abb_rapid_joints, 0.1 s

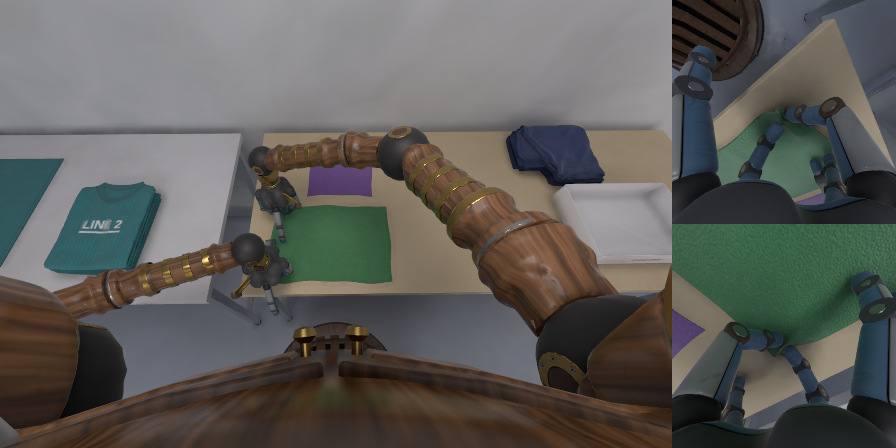R joints -6 68 -105 61 77 -68 -22, 625 186 817, -2 -3 -100, -9 100 -3, 9, tips 0 -16 173, 118 0 175, 0 13 171, -117 0 176. L joints 76 55 -136 128 31 -81 -14, 379 198 817, 8 -2 -100, -9 100 -3, 11, tips 0 17 174, 120 0 176, 0 -14 171, -118 0 176. Torso joints 480. Base. Camera 101 1 1705, 47 -2 -88, -3 -100 0
T_ROB_R: MoveAbsJ [-6.5,67.6,-105.5,61.0,77.2,-68.2,-21.9], vmax, fine, tool0;
T_ROB_R: g_MoveTo 8.7;
T_ROB_R: Set_thumb [0.0,-15.6,173.2];
T_ROB_R: Set_index [118.4,-0.1,175.3];
T_ROB_R: Set_middle [0.0,12.6,171.5];
T_ROB_R: Set_ring [-117.5,-0.3,176.2];
T_ROB_L: MoveAbsJ [76.4,55.4,-135.6,128.3,31.0,-81.1,-14.0], vmax, fine, tool0;
T_ROB_L: g_MoveTo 11.3;
T_ROB_L: Set_thumb [0.0,17.4,173.6];
T_ROB_L: Set_index [120.0,0.1,175.6];
T_ROB_L: Set_middle [-0.2,-13.6,171.1];
T_ROB_L: Set_ring [-118.3,0.2,175.6];
Set_torso [479.7];
Set_base [0.0,0.0,0.0];

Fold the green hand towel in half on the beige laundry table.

T_ROB_R: MoveAbsJ [-6.0,67.6,-105.6,61.5,77.0,-68.2,-21.8], vmax, fine, tool0;
T_ROB_R: g_MoveTo 3.9;
T_ROB_R: Set_thumb [0.0,-13.5,173.6];
T_ROB_R: Set_index [116.0,-0.1,176.5];
T_ROB_R: Set_middle [0.0,10.0,170.9];
T_ROB_R: Set_ring [-116.3,-0.3,176.9];
T_ROB_L: MoveAbsJ [76.2,55.2,-135.6,128.4,30.9,-81.3,-13.9], vmax, fine, tool0;
T_ROB_L: g_MoveTo 7.1;
T_ROB_L: Set_thumb [0.0,15.5,173.6];
T_ROB_L: Set_index [118.4,0.1,176.4];
T_ROB_L: Set_middle [-0.2,-11.1,171.4];
T_ROB_L: Set_ring [-115.4,0.2,176.8];
Set_base [0.0,-0.1,0.0];
